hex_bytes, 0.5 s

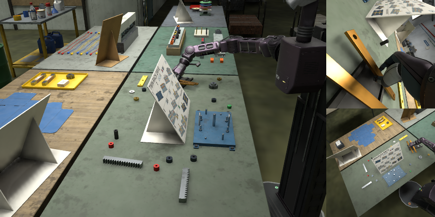R 67 712 1703, -31 95 7, -46 -9 -88, 5, tips 13 26 104, 13 51 105, 6 37 55, -8 34 49, -18 34 44. Base. Camera 739, -1 46 89, 100 2 0

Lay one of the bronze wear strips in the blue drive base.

6BF86240680B6BC80CFFF80080080080080080080180E7E57F48167ED800800800800800800
